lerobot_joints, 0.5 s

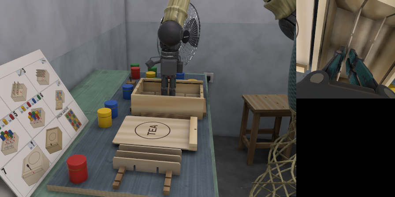R joints 139 17 24 120 -53 -37 73, 628 -133 77, 1 -1 -100, -32 -95 1, 14. Torso joints 596. Base. Camera 857 827 469, -14 -91 -38, -99 16 -1
{"j1.pos": 139.0, "j2.pos": 17.1, "j3.pos": 23.9, "j4.pos": 120.1, "j5.pos": -53.0, "j6.pos": -36.8, "j7.pos": 73.4, "grip.pos": 12, "t1.pos": 596.4, "forward.pos": 0.0, "left.pos": 0.0, "turn_left.pos": 0.0}

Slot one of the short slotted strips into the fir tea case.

{"j1.pos": 141.5, "j2.pos": 16.5, "j3.pos": 30.5, "j4.pos": 116.0, "j5.pos": -47.2, "j6.pos": -44.8, "j7.pos": 72.1, "grip.pos": 31, "t1.pos": 596.2, "forward.pos": 0.0, "left.pos": 0.0, "turn_left.pos": 0.0}
